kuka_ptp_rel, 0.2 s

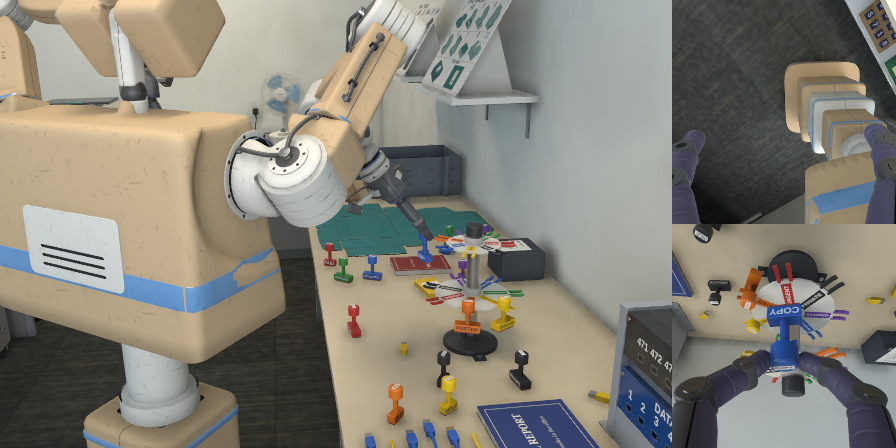R joints 132 6 -131 113 -75 5 145, 439 -276 257, 39 -46 -80, 77 64 0, 18, tips 0 -17 146, 0 17 146. L joints 164 33 -118 121 -76 59 -100, 265 250 412, 0 0 -100, 0 -100 0, 126, tips 0 75 146, 0 -74 147. Torso joints 490. Base. Camera -649 -728 635, 82 49 -29, 50 -86 -3

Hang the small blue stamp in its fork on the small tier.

R: PTP_REL {A1 -0.28, A2 0.16, A3 -0.28, A4 -0.21, A5 0.14, A6 -0.36, A7 -0.25}
R: GRIP(3.5)
